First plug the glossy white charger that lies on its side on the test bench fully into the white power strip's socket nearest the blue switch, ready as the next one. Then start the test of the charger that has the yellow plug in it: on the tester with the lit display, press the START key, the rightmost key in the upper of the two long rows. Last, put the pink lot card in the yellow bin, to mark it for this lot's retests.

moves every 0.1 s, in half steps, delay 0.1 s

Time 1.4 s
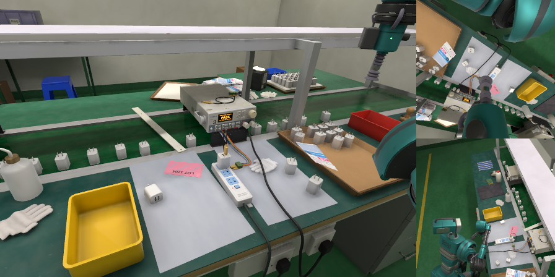C530 R582529362500600500461500408040e647509371

hold
R488502503493506504500e492508517
R470504504482516513500e484520538
R446508507467528523500e484526543
R423512512453542531500e486530539
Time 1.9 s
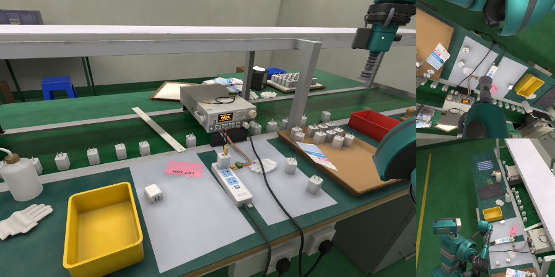C530 R577529363493599491454488412040e646511375

R415514514448552534500e492538537
R418512520448558534500e499546536
R425510523447560532500e504550530
R431510526448560530500e510550524
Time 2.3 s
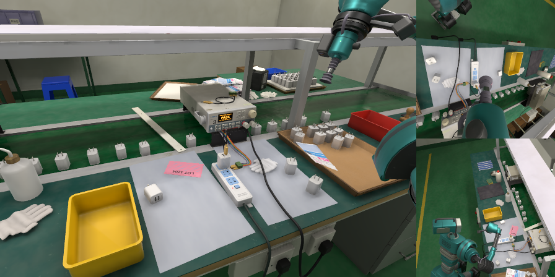C530 R560532367460584464433447448040e643518383

R436510530447560528500e515548517
R442510535446560526500e519542507
R450510540446558526500e522538501
R454508544446558526500
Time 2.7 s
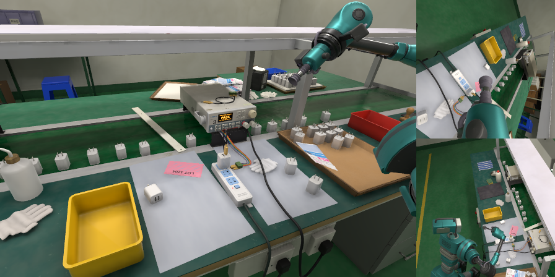C530 R546534374428557460436424506040e646528387

R462508549444556523500
R467510553441552522500
R471510555439550523500
R473512559436550522500
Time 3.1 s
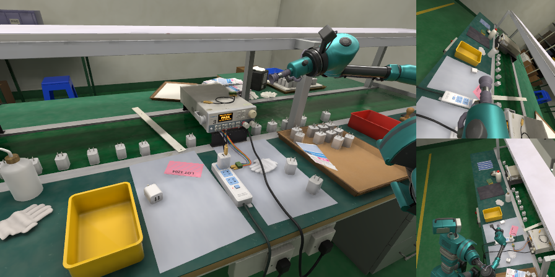C530 R538536385407528476463430561040e649535387

R475514560435548521500
R477514559434546519500
R478516556432544518500
R478518553431544517500
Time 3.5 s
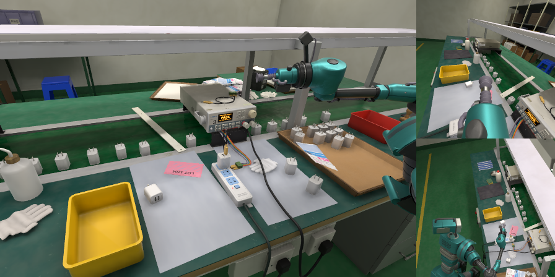C530 R533539398400507502500468595040e649545390

R476520550428542513500
R475524543427542512500
R471528537427542512500
R467530530425544511500
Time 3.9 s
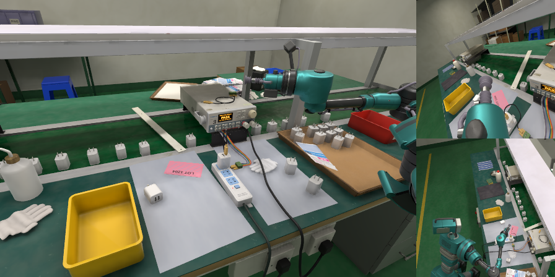C530 R527544408405506531531523592040e643552395

R461534521424544506500
R458538512427542503500
R454540502428544502500
R449542494430546501500
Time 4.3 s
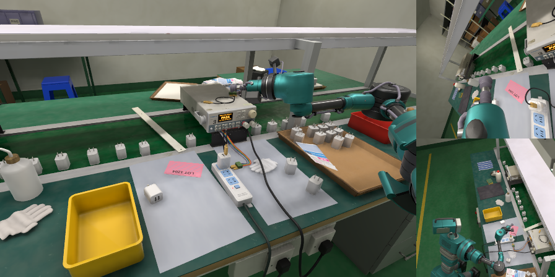C530 R518552412418525551553568551040e628554402

R443546483429546499500e388502519
R439550476430546496500e381498509
R435552467431546495500e382502499
R430558458432548492500e378506488
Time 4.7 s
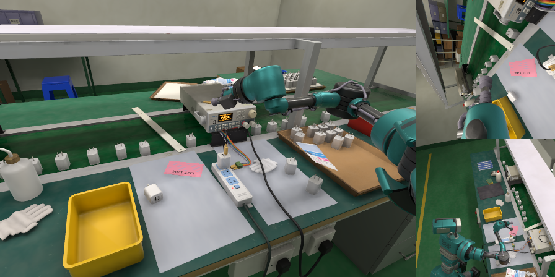C530 R505563408437555554561579490040e603556407

R425562450434548491500e378508476
R422564442434548489500e381508467
R421568436437548485500e387504457
R422570433442546482500e389510446
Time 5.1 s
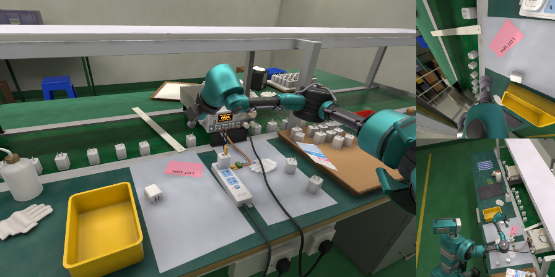C530 R489577397460584538551554434040e577558402

R424574429447544478500e395514435
R428578429452542475500e402520424
R439574434460538473500e406516415
R448570442471534471500
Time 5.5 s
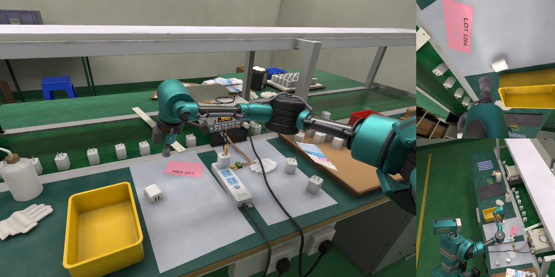C530 R472593381485598511530515406040e553560388

R466552460482524478500
R483526480493512488500
R495508496498504497500
hold
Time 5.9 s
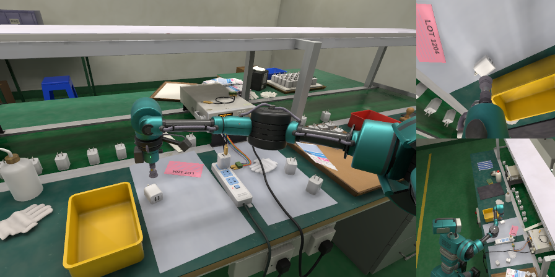C530 R466603374501600500516500401040e539562371

R500500500
R500500500
hold
hold
R500502500500500500460
